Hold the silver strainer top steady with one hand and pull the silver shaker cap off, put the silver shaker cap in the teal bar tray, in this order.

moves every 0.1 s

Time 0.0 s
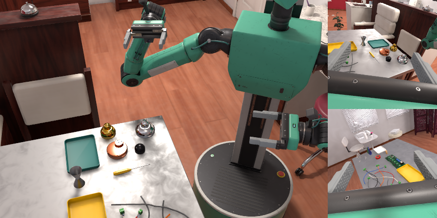C541 R483644502483506402402508517110e465726580 L565676437404508528528501596110e682736445

R502499501500500500497 L501499501
R501504503501499500500 L496502506500500499500
R500513506503498501495 L489507513499500498500
R499523509505497501500 L480513523499500496500
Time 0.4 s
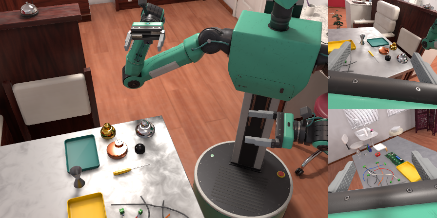C541 R482649504485509402401507515102e467729580 L561679441405510528528501596110e680736445

R499531512507496501495 L472518531499500495500
R498536514508495501500 L468521535498500494500
R498536514508495501494 L469522535498500493500
R498537513509495502500 L469523535498500493500
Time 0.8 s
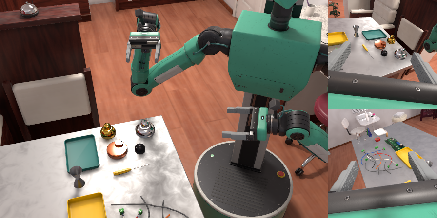C541 R481665510492521402400504509091e476742581 L547689456406520528529501596110e673736444

R499537513509495502495 L469523535498500494500e471505504
R499536513509495501500 L470523534498500494500
R498536513509495501495 L470524534499500493500
R498537513508495501500e522518520 L470525534499500493500
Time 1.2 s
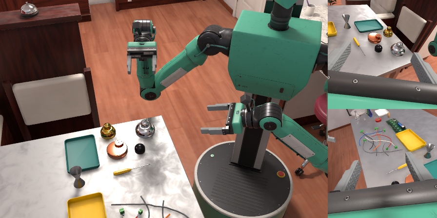C541 R480681515499533406400501501081e486752586 L533700471409530527529500596110e660738447

R499537513508495501495e522514531 L471525534498500494500
R499537513509495502500e521509538 L471525534498500494500
R499536512509495502494e520505538 L470526533498500494500
R499537511508495501500e521507529 L470527533498500493500
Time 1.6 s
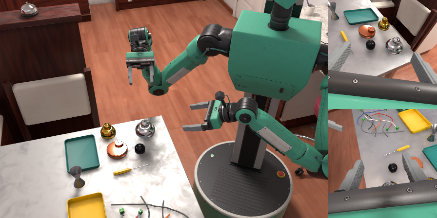C541 R479698520505545411400500494070e496757600 L519712486412539526529501596110e646741451

R499538511508495501495e522507525 L471527533498500493500
R499538510508495501500e520504524 L471527531499500494500
R499537510509495502495e519503520 L471528531499500494500
R500537509509495502500e517499524 L471530530498500493500
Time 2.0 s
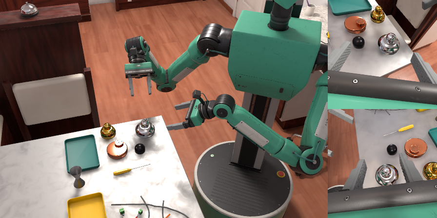C541 R478716524511556418401499486060e505760610 L506725500416549525529500596110e631742459

R500538508508495501496e514493532 L471531529498500493500
R500536507508496501500e512494525 L473529527498500494500
R501533505507496501500e510498514 L475527524498500495500
R501526503506497501500e507500508 L480522518499500496500
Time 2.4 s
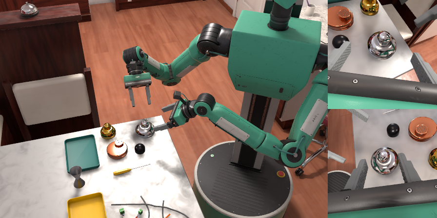C541 R477732527516565426402500479056e512758620 L494738511421557524529500596110e619742468

R501519501505497501500e504500504 L486517513500500497500
R501511501e502499502 L492509508
R502504501501500500497 L498503503
L501499501499500500500
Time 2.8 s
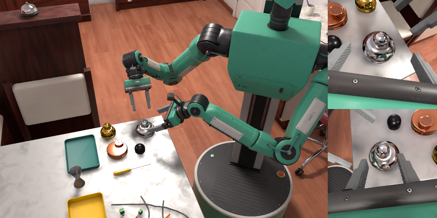C541 R478736527517568428403500477053e513758622 L490742514422558524529500596110e615742471

R501498500500500501500
hold
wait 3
R502498501
R502497501 L503498500
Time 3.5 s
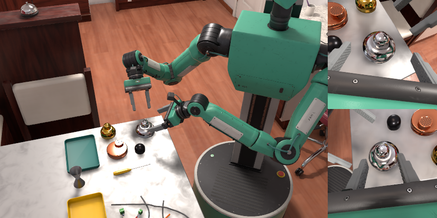C541 R478736527516568428403500477053e513758622 L490742514422559523529501596110e615742471

hold
hold
L501499501
Le499495496
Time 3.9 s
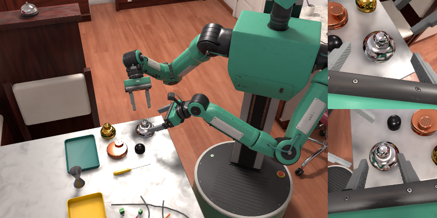C541 R478735527517568428403500477053e513758622 L491742514423559523529500596110e615742471

L501499502e499485486
Le498477480
Le498474479
Le498473480
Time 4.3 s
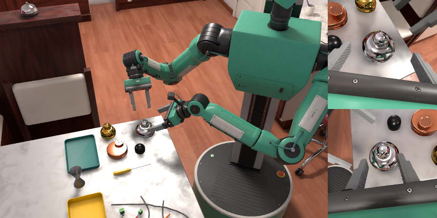C541 R478735527517568428403500477053e513758622 L491742514422559523529501596110e615734463

R503502497 L497504501e495475485
R504507491 L490514503501500500500e491486497
R505510487 L484521504
R505512486 L481524504
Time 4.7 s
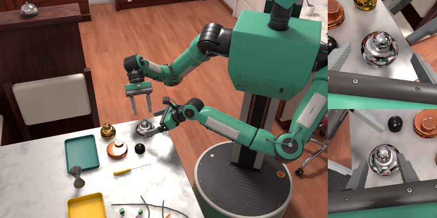C541 R479739522517568428403500477053e514759621 L485749515422559524529500596110e612728461

R505513486 L482522505
R505514486 L485517504
R505513488 L490511504500500500500
R504511491 L495507502
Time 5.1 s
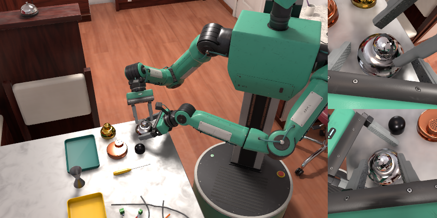C541 R480746516517568428403500477053e515761619 L479756517423559524529499596110e607730467

R503507493500500500500 L498503502500500500460
R503504496 L500500501500500500460
R502502498 L501499501500500500460
R501500500 L501499500500500500490
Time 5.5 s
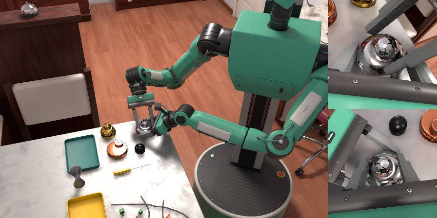C541 R481748515517568428403500477053e516762618 L478757517423559524529499596083e607730468

L501499500500500500490
L501499500500500500490
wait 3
R501499501500500500460
R501499501500500500460
R501499500500500500460
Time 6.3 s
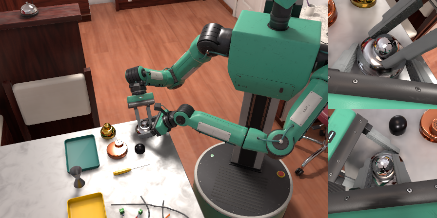C541 R481748515517568428403500477035e516762618 L478757517423559524529499596083e607730468

R501499500500500500464
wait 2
R501497500
R501495500 L501500501
R501490500
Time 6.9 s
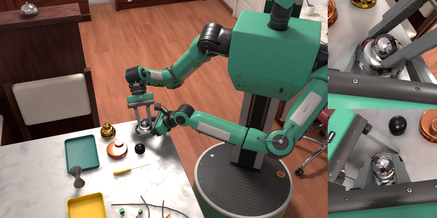C541 R481747515517568429403501477035e515761618 L478756517423559524529499596083e607730468

R501485501
R501479501
R501476501
R501480500 L502499501
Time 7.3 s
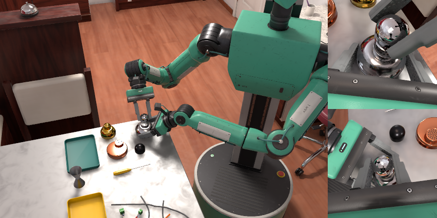C541 R481738515517568428403500477035e510759617 L478757517423559524529499596083e607730468

R502490500e494500495
hold
hold
hold
